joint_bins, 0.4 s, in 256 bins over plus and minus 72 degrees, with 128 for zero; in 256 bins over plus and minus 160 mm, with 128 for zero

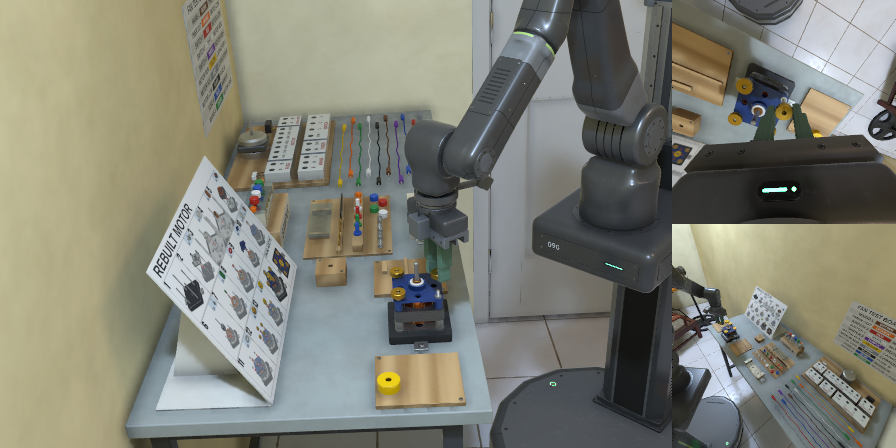R joints 2 36 94 0 50 -165, 514 -86 136, 0 0 -100, 29 96 0, 24. Torso joints 492. Base. Camera 1355 616 826, -58 -66 -47, -71 70 -9

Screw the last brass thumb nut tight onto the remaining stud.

128 132 129 128 123 128 40 128 128 128 128
